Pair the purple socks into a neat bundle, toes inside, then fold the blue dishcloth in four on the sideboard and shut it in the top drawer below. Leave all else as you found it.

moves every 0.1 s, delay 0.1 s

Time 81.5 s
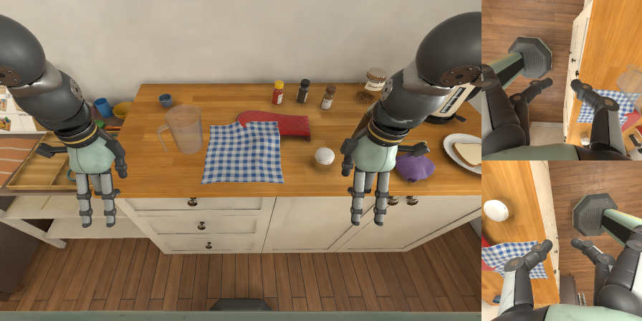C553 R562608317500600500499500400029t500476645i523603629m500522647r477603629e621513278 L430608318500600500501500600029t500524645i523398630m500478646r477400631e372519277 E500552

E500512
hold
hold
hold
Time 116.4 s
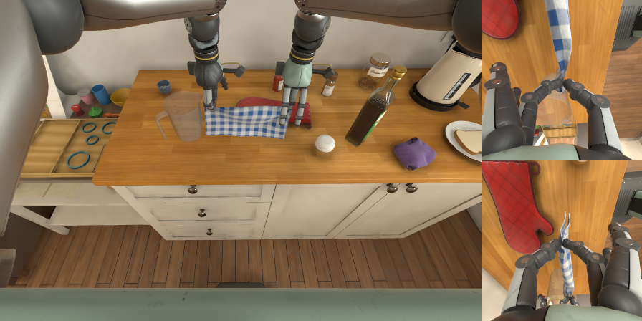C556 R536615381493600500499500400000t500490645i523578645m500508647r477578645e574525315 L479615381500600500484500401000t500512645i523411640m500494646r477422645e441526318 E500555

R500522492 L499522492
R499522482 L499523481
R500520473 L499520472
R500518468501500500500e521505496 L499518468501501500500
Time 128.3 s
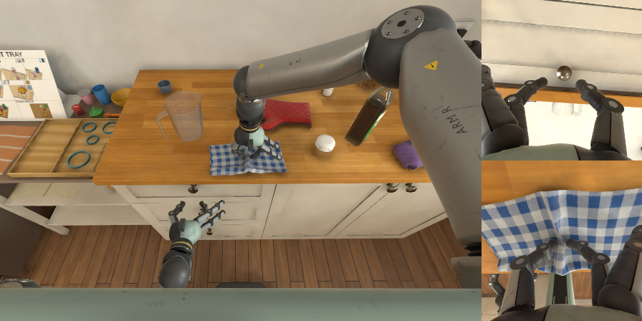C555 R507654360500600500600500505011t500485644i523603629m500514646r477603629e556541321 L458674324500535594400500500046t500533645i523397629m500469647r477398629e393622252 E500555

Rt500504500m500496500
Rt500505500m500495500
Rt500505500m500495500
Rt500501500m500495500
Rt500504499m500494498
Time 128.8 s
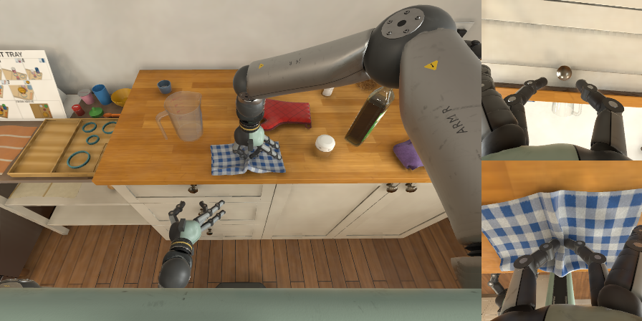C555 R506654360500600500600500505004t500488645i523603629m500510647r477603629e556541321 L458674324500535594400500500046t500533645i523397629m500469647r477398629e393622252 E500555

Rt500511495i500497503m500484492r500497502
Rt500517492i500494505m500476487r500494505
R502502498t500518491i500492506m500475486r500494505
R502501498i500493505r500494505
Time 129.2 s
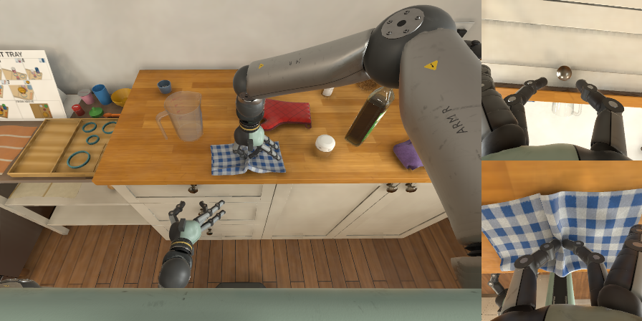C555 R506654360500600500600500505000t500490645i523599632m500507646r477599632e556541321 L458674324500535594400500500046t500533645i523397629m500469647r477398629e393622252 E500555

R501500499i500494505r500494505
R501499499i500493504r500493505
Ri500493504r500493505
R502499498i500493504
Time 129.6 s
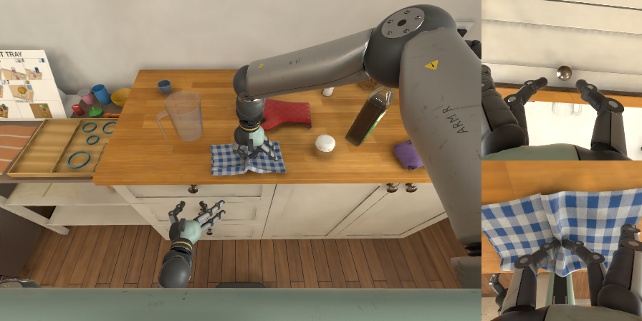C556 R506654360500600500600500505000t500490645i523590639m500507646r477592638e556540320 L458674324500535594400500500046t500533645i523397629m500469647r477398629e393622251 E500555

Ri500493504r500495503
R501499499i500493504
Ri500493504
Ri500495503r500497501
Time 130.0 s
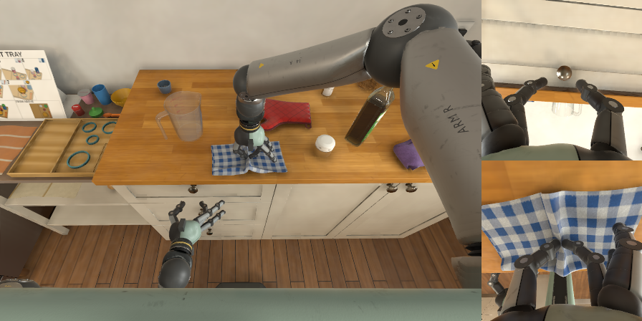C556 R507654360500600500600500505000t500490645i523583643m500507646r477586641e556540320 L458674324500535594400500500046t500533645i523397629m500469647r477398629e393622251 E500555

R501496499r500497501
R502488499r500497502
R503479499r500495502
R504472498i500501499r500496502
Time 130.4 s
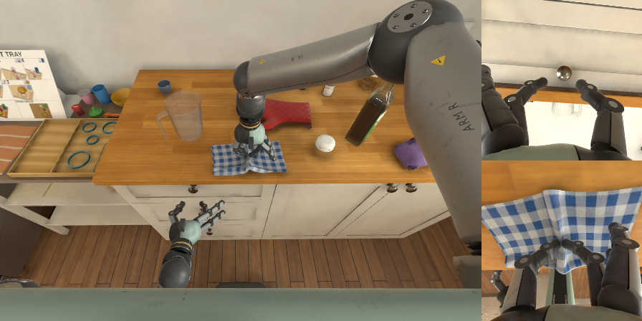C556 R507650360500600500600500505000t500490645i523578645m500507646r477583643e557539320 L458674324500535594400500500046t500533645i523397629m500469647r477398629e393622251 E500555

R505468499r500498501
R507468499499501500500i500500499r500498501
R511467499i500499500
R514465499500502500500r500499500
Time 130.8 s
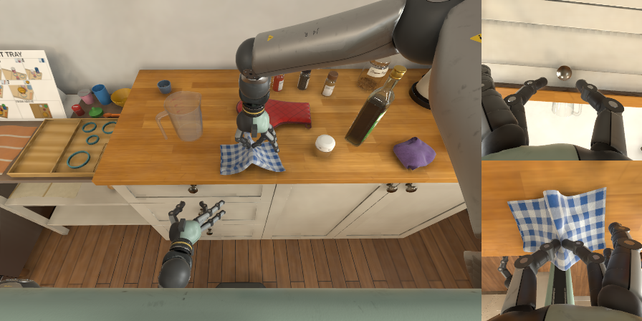C556 R509637360500600500600500504000t500490645i523578645m500507646r477579645e560530319 L458674324500535594400500500046t500533645i523397629m500469647r477398629e393622251 E500555

R516464499500502500500r500499500
R517464500500502500500
R516467499500502500500
R512474499500502500500
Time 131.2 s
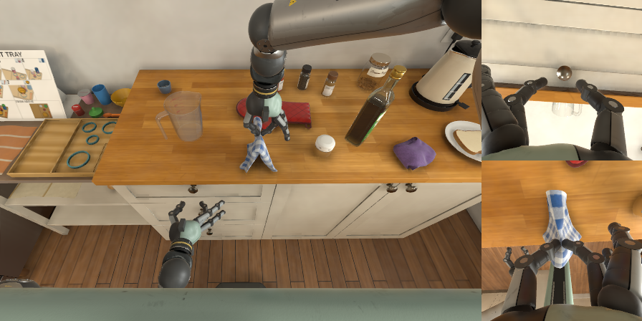C556 R516622360500600500600500501000t500490645i523578645m500507646r477577645e567521315 L458674324500535594400500500046t500533645i523397629m500469647r477398629e393622251 E500555

R508483499
R504492500
hold
hold
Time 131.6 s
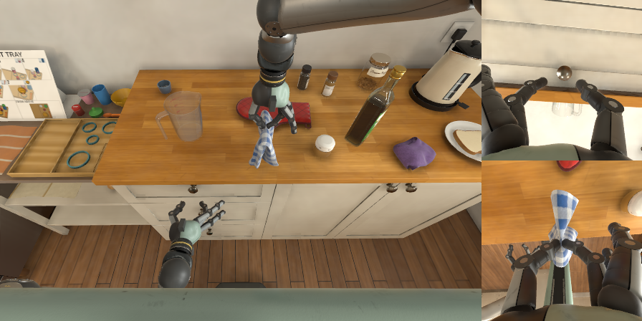C556 R518616360500600500600500500000t500490645i523578645m500507646r477577645e571516313 L458674324500535594400500500046t500533645i523397629m500469647r477398629e393622251 E500555

hold
R501499498
hold
hold
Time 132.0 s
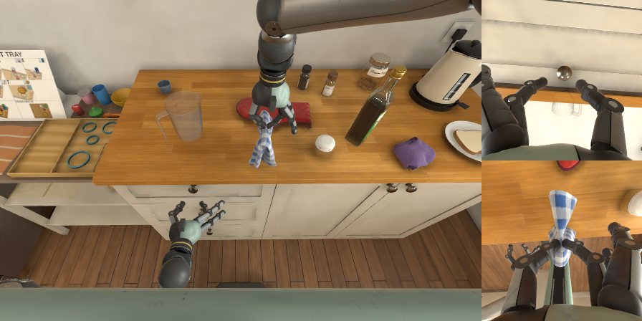C556 R519616360500600500600500500000t500490645i523578645m500507646r477577645e571516313 L458674324500535594400500500046t500533645i523397629m500469647r477398629e393622251 E500555

hold
hold
hold
hold
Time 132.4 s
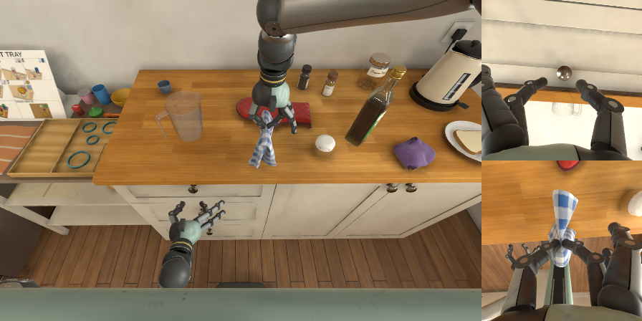C556 R519616360500600500600500500000t500490645i523578645m500507646r477577645e571516313 L458674324500535594400500500046t500533645i523397629m500469647r477398629e393622251 E500555

hold
hold
hold
hold
hold
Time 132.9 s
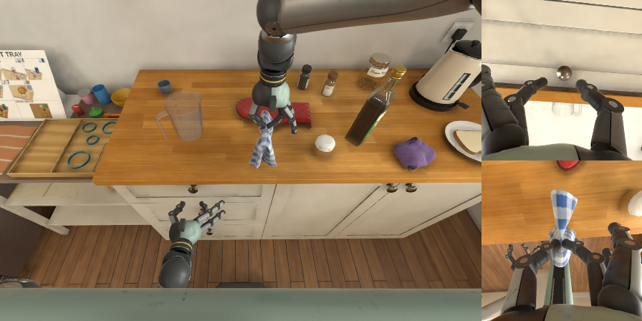C556 R519616360500600500600500500000t500490645i523578645m500507646r477577645e571516313 L458674324500535594400500500046t500533645i523397629m500469647r477398629e393622251 E500555

hold
hold
hold
hold
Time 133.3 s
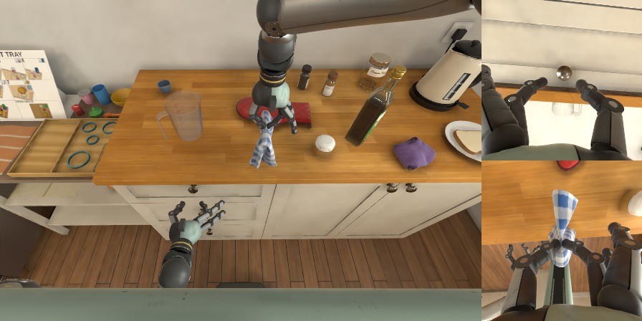C556 R519616360500600500600500500000t500490645i523578645m500507646r477577645e571516313 L458674324500535594400500500046t500533645i523397629m500469647r477398629e393622251 E500555

R500501499
R495507499
R489513499
R481518499
R475520498
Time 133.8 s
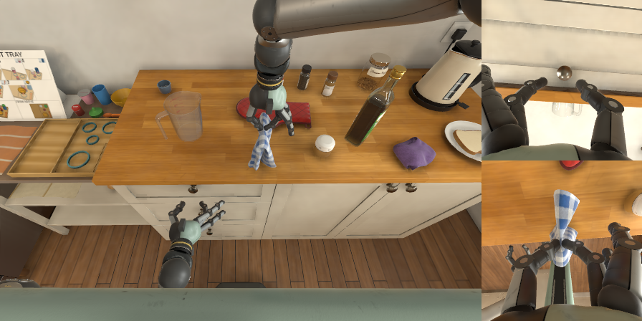C556 R516619360500600500600500500000t500490645i523578645m500507646r477577645e568518314 L458674324500535594400500500046t500533645i523397629m500469647r477398629e392622251 E500555

R472519498
R470518498
R471519499
R472521499
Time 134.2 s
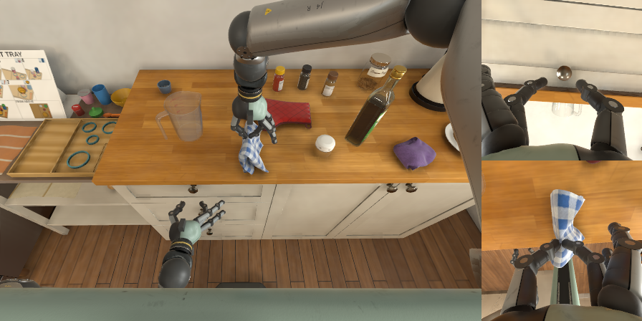C556 R504628360500600500600500500000t500490645i523578645m500507646r477577645e558525317 L458674324500535594400500500046t500533645i523397629m500469647r477398629e393622251 E500555

R473523499
R474523498
R477521498
R480518499
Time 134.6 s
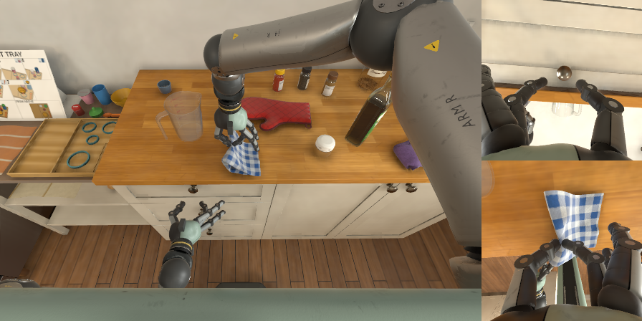C556 R492638360500600499600500500000t500490645i523578645m500507646r477577645e546533318 L458674324500535594400500500046t500533645i523397629m500469647r477398629e393622251 E500555

R482516499
R482517498
R484515499e481521497
R486513499m500476487e485521498
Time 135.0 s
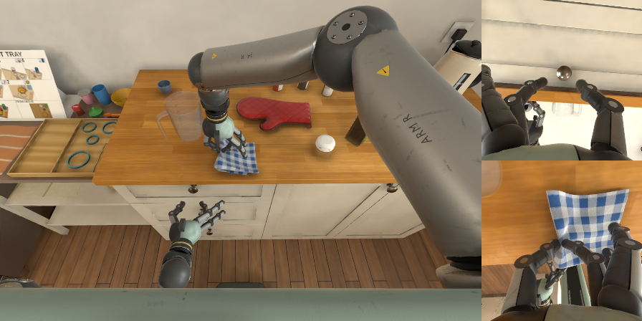C556 R483646360500600500600500500000t500490645i523578645m500507646r477577645e536541317 L458674324500535594400500500046t500533645i523397629m500469647r477398629e393622251 E500555

R493507498t500510495i500506497m500485492r500507497e491512498
R498502498t500497498i500514492m500502498r500517491e496502500
Rt500488500i500519489m500513501r500515491e498499500
Rt500486500i500515490m500516501r500513491
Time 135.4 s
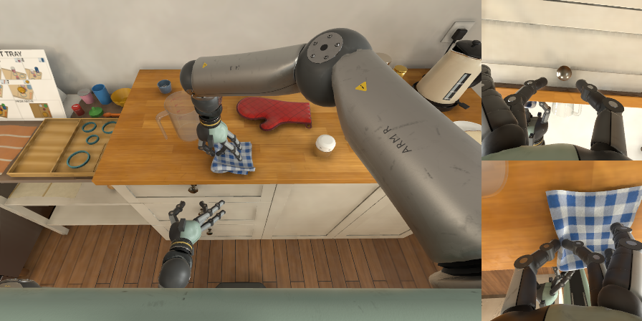C556 R479650360500600500600500500001t500489645i523583642m500507645r477584642e532545317 L459674324500535594400500500046t500533645i523397629m500469647r477398629e393622251 E500555

Ri500511492r500510492
Ri500507494m500506501r500510492
Rt500498500i500505496
R501497499t500498500m500502500
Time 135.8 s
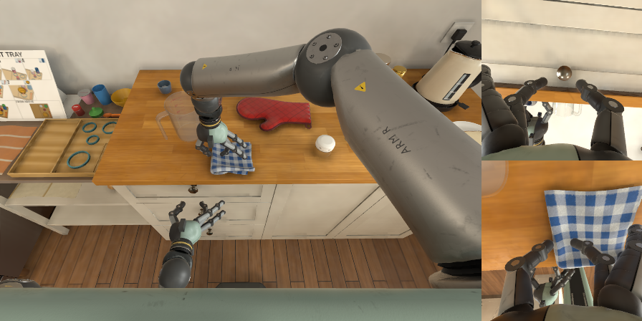C556 R479650360500600500600500500028t500477645i523600631m500522646r477599632e532546317 L459674324500535594400500500046t500533645i523397629m500469647r477398629e393622251 E500555

R498491499t500498500r500501499
R495484499
R493481499
R493482498
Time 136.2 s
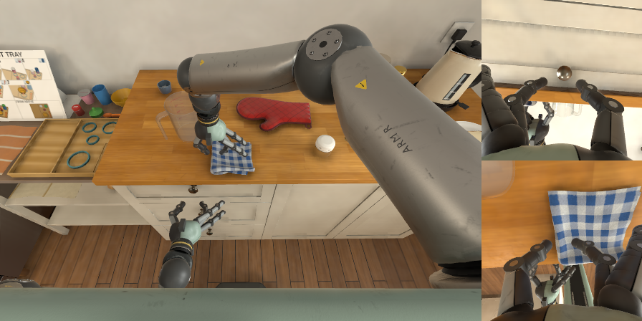C556 R478646360500600500600500500031t500475645i523602629m500524647r477602629e531544316 L458674324500535594400500500046t500533645i523397629m500469647r477398629e393622251 E500555

R497489498
R500496499
hold
hold
